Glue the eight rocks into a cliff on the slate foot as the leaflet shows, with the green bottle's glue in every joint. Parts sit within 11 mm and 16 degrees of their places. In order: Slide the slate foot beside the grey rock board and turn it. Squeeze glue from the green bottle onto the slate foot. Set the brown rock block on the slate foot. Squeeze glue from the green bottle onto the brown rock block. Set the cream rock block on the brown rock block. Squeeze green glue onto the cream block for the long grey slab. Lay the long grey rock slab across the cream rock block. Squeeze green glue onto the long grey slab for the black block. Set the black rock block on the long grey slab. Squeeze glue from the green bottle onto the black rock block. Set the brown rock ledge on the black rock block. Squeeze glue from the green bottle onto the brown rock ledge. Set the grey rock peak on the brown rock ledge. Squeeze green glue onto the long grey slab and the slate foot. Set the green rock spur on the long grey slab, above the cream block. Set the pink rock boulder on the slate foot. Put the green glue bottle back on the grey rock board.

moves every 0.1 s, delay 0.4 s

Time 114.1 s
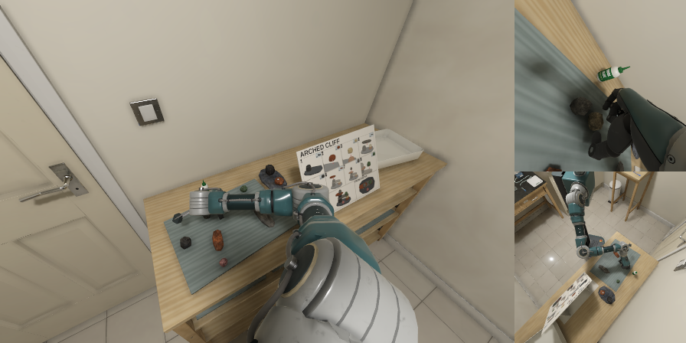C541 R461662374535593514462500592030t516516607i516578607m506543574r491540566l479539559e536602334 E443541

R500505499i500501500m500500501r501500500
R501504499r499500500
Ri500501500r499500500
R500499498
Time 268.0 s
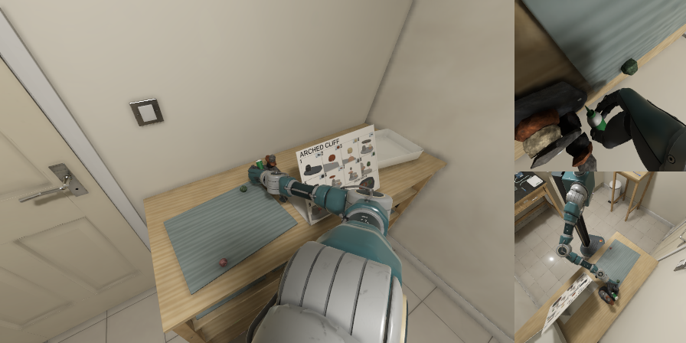C541 R503651426514516598413550504025t515526624i524566625m506566625r489543556l478542551e566596322 E443541

R484484493487508514500t500512497i499493498
R479490490484510517500t500512497
R476492490483511519500
R476492490483512519500
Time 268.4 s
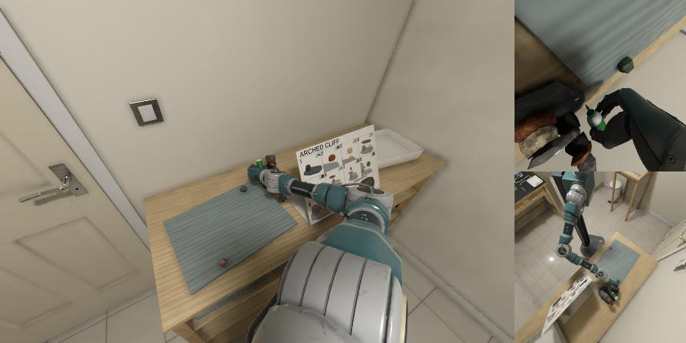C541 R502649426516521597411546505025t516526624i524566625m506566625r489543556l478542551e567595323 E443541

R477493489483512519500
R477493489483511519500
R478493490483511519500
R478493491483511519500e490507503
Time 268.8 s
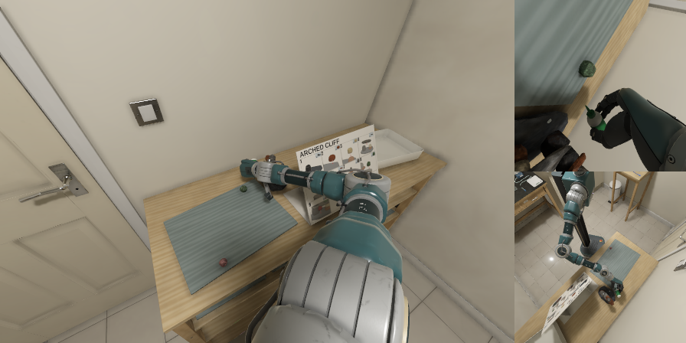C541 R493646422521547586404524510025t515526624i524566625m506566625r489543556l478542551e565587328 E443541

R479494491483511519500
R480494491483511519500
R481495491483511519500
R482495492483511519500
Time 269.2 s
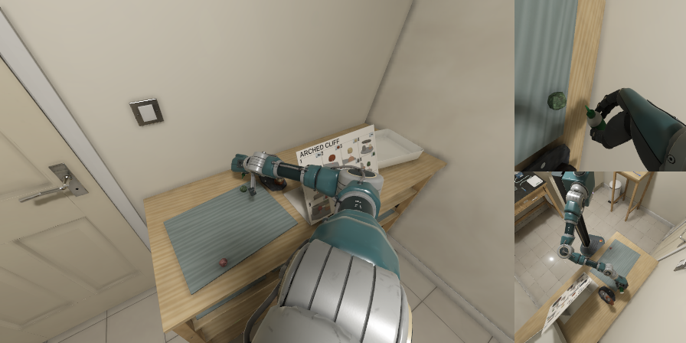C541 R483645418518573566403501524025t515526624i524566625m506566625r489543556l478542551e561587331 E443541

R483495492483511519500
R483495492483511519500
R484496492483511519500
R485496493483511519500
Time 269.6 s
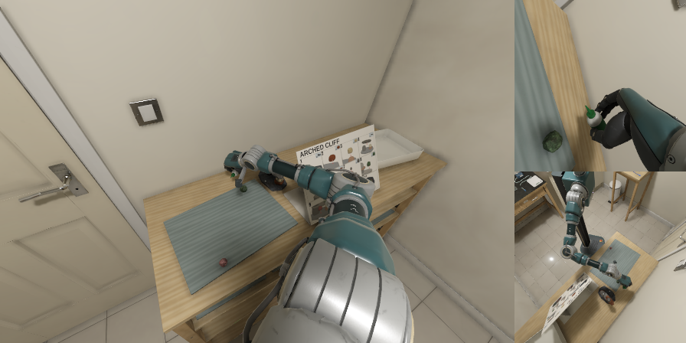C541 R474644413503590543411483542025t515526624i524566625m506566625r489543556l478542551e557591331 E443541

R485496493483511519500
R485497492483512519500
R486498492483512519500
R487499493483511519500
